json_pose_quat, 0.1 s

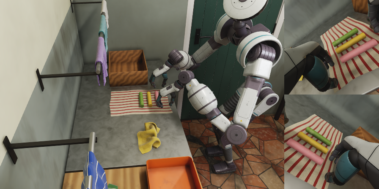R 609 -81 863, 1 0 -100, 100 0 1, 42, tips 21 27 154, 30 89 155, 5 89 155. L 591 137 858, -1 0 -100, -100 0 1, 41, tips 21 -27 153, 30 -89 155, 6 -89 154. Base. Camera 867 1406 1913, -7 -79 -60, -100 9 -1
{"right": {"position": [0.609, -0.081, 0.863], "rotation": [0.002, 0.707, 0.707, 0.004], "gripper": 0.042, "thumb": [0.021, 0.027, 0.154], "index": [0.030, 0.089, 0.155], "middle": [0.005, 0.089, 0.155]}, "left": {"position": [0.591, 0.137, 0.858], "rotation": [0.004, 0.705, -0.709, -0.007], "gripper": 0.041, "thumb": [0.021, -0.027, 0.153], "index": [0.030, -0.089, 0.155], "middle": [0.006, -0.089, 0.154]}, "base": [0.000, 0.000, 0.000]}

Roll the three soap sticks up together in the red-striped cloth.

{"right": {"position": [0.590, -0.088, 0.851], "rotation": [0.000, 0.707, 0.707, 0.001], "thumb": [0.022, 0.027, 0.154]}, "left": {"position": [0.591, 0.127, 0.850], "rotation": [0.004, 0.708, -0.706, -0.007]}}
